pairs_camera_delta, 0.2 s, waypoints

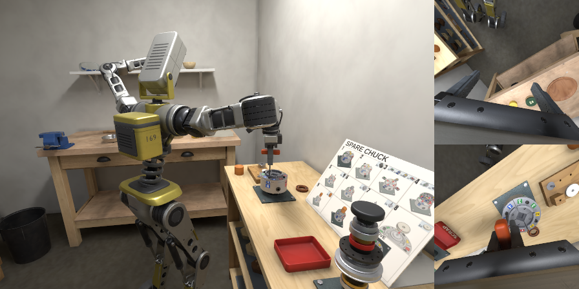R 220 69 934, 6 96 27, 18 -28 95, 15. L -317 -291 1359, 3 96 28, -78 -16 60, 110. Base. Camera 509, -3 -96 -28

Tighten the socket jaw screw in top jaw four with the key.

R: position x=+0 y=-3 z=+0 rotation rx=-0.7 ry=-28.3 rz=-8.4 grip=-15 | L: position x=+0 y=+0 z=+0 | base forward=+0 left=+0 turn_left=+0.0
